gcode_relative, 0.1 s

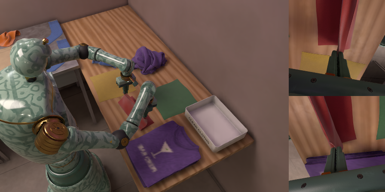R 516 -113 902, -14 0 -99, 99 2 -14, 2. L 495 112 891, -14 0 -99, -99 -2 14, 2. Base. Camera 198 -813 1984, 27 58 -77, 89 -45 -3

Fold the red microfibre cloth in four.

T1 G91 G1 X-6.0 Y0.0 Z4.3 A0.1 B-0.8 C-0.5 S0.0
T2 G91 G1 X-5.6 Y-0.1 Z4.8 A0.1 B-1.3 C0.5 S0.0
